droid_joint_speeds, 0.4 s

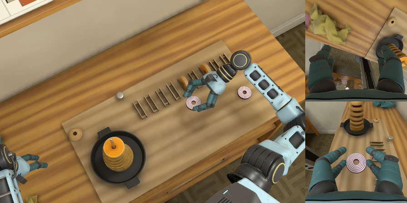R joints -28 53 38 105 115 -88 15, 374 -359 164, 27 80 -54, 95 -32 0, 43, tips 19 -30 131, 19 30 131, -19 33 132, -19 -33 131. L joints 108 25 -98 54 -77 99 -61, 596 202 293, 0 0 -100, 0 -100 0, 112, tips 19 66 131, 19 -66 131, -19 -66 131, -19 66 131. Torso joints 734. Base. Camera 145 127 1408, 25 -29 -92, -78 -62 -2

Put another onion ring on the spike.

[0.57, 0.47, -0.63, 0.30, 0.13, 0.49, 0.53, 0.60, 0.000, 0.000, 0.000, 0.000, 0.000, 0.000, 0.000, -0.006, -0.003, 0.000, 0.003, -0.001, 0.01, 0.00, 0.00, 0.00, 0.00, 0.01, 0.00, 0.00, 0.000, 0.000, 0.000, 0.000, 0.000, 0.000, 0.000, 0.000, 0.000, 0.000, 0.000, 0.000, -0.004, 0.000, 0.000, 0.000]
